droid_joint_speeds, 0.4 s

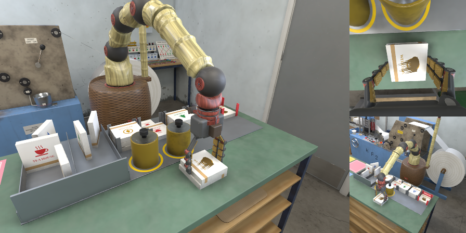R joints -2 47 24 52 0 57 2, 797 28 37, 1 0 -100, 0 100 0, 107. Torso joints 249. Base. Camera 1180 -327 456, -76 48 -43, 53 85 1

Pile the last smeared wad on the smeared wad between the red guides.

[0.00, -0.07, -0.02, 0.03, 0.00, 0.06, 0.01, 0.27, 0.000, 0.000, 0.000, 0.000]
